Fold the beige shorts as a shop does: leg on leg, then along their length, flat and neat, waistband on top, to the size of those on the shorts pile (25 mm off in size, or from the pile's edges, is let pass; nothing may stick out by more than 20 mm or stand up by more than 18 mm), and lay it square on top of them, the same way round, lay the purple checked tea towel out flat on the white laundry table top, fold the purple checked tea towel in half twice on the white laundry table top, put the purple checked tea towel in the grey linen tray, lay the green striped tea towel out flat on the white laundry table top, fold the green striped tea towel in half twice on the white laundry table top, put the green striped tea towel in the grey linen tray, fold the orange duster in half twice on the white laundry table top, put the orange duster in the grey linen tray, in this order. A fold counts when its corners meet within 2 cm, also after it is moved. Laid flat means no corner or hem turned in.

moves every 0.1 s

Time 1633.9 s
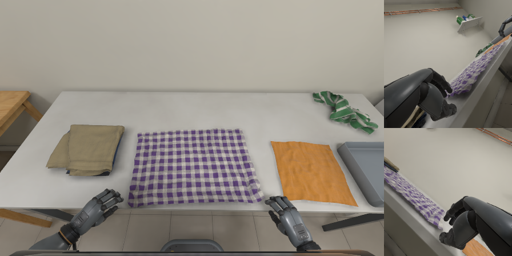C552 R574668287484574565482433572027t516525624i525568624m506569625r485569621e583588177 L429667292539574554457567440027t517475624i525432625m506431625r485431621e380574209 E500552

R512492493 L486492488t500502500i500498500m500498500r500498500
R512491494t500498500i500503500m500502500r500502500 L487491491
R511490497498500499500 L490490495498498501500t500502500i500498500m500498500r500498500
R509489499496500499500t500498500i500502500m500502500r500502500 L492488499497495502500
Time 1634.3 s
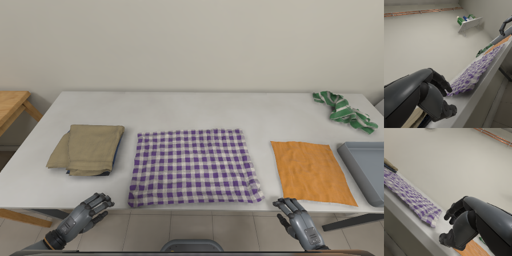C552 R579664285484575564482434573032t516523624i526571624m506571625r485571621e586583176 L423663288538575554457566438031t517477624i526430625m506429625r485429621e378567209 E500552

R509487501496500499500m500502500 L493487501496494502500t500502500i500498500m500498500r500498500
R509485501495500499500t500498500i500502500m500502500r500502500 L494486501495493503500r500499500
R508483502495500499500 L494484501495493503500t500503500i500498500m500498500r500498500
R507482503495500498500t500498500i500502500m500502500r500502500 L495482501496494502500t500502500
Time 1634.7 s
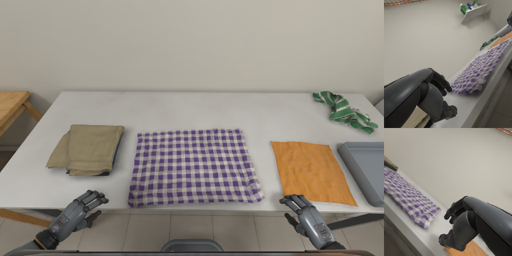C552 R583657285485580558481440578036t516521624i526573624m506573625r485573621e589576174 L419657288530580552461560430035t517479624i526428625m506427625r485427621e378558205 E500552

R506483504497499499500e491497493 L497485501497495502500t500503500i500498500m500498500r500498500
R504488502498499499500e474511491 L498489501498496501500e501487495
R503492500497500499500e474512492 L503488503499498499500e488476527
R502491501497501500500e482508495 L502489502499498500500t500499500i500501500m500501500r500501500e479461567
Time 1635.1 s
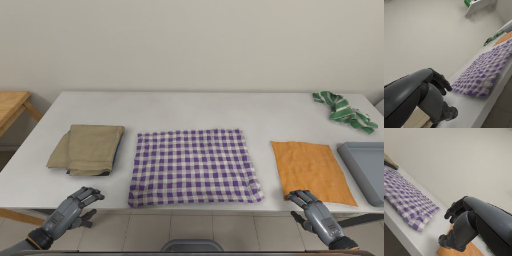C552 R585652286487583554479444580038t516520624i526575624m506574625r485574621e582577172 L419651289526582550465557426039t517481624i526426625m506426625r485426621e377549208 E500552

R503489503497500500500t501498500i500501500m500501500r500501500e485506496 L496489502497496503500t500501500i500499500m500499500r500499500e485455582
R504486505497500499500t501499500i500500501m500501500e486505497 L495486503496495503500t500499500i500501500m500501500r500500499e499459581
R504486504497500499500t500498500i500501500r500501500e490504498 L499486502496495502500t500502500i500498500m500498500r500498500e507469569
R503489502497500500500t500499500r500501500e495503499 L501489501497496502500e510480548
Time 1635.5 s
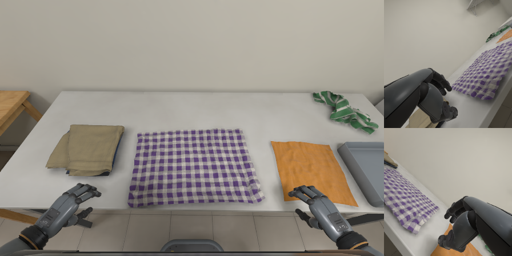C552 R586646287488586550479449583040t517519623i526575625m506575625r485575621e576579169 L418646289520586547468551420039t517481624i526426625m506426625r485425621e375532241 E500552

R502492500e497501500 L499492501e507488526
L499497500e503496510
hold
hold
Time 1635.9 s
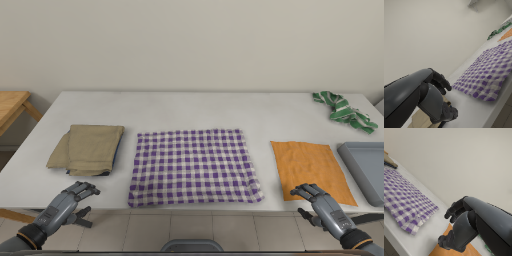C552 R587644287488586549479450584041t517518623i526576624m506575625r485576621e576580170 L417644290518587547469550419042t516482624i526424625m506424625r485424621e377529248 E500552

hold
Lt506497500i500495500m500499500
Lt533481497i502482499m500486503r499494501
Lt551460484i505454489m500460500r498482501
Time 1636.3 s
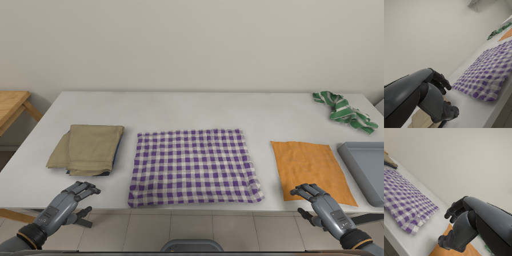C552 R587644287488586549479450584041t517518623i526576624m506575625r485576621e575580170 L417644290518586547469550419042t526479624i527419625m506421626r485423621e377529248 E500552

Lt548441467i506446479m500439488r495451491
Lt517434456i505453474m500440475r495446483
Lt488447463i503477482m500462477r496458481
Lt483470479i501490490
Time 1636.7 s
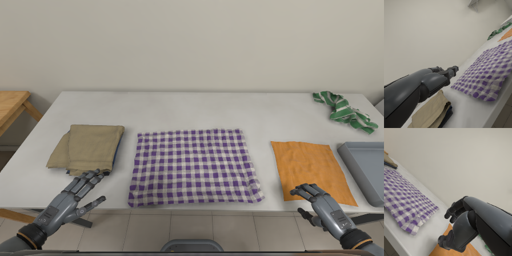C552 R587644287488586549479450584041t517518623i526576624m506575625r485576621e576580170 L417644290518586547469550419034t570408582i533361601m506354608r479368608e377529248 E500552

Li501496495m500494494r499490491
Lt496497498m500497497r499492492
Rt506503501i500505501m500502500 Lt499499499
Rt532518498i502525498m500514503r499506501
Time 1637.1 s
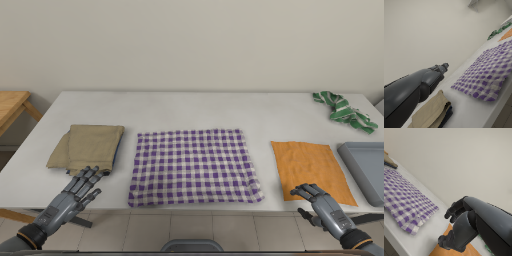C552 R587644287488586549479450584041t518518624i526577625m506576625r485576621e576580170 L417644290518586547469550419028t558397574i533358596m506347602r478356598e377529248 E500552

Rt550540484i505545489m500538501r498518501 Lt499500500
Rt547559467i506553479m500559489r495549491 Lt499500500
Rt518566455i504540478m500557480r495554483
Rt489552463m500540477r496542481
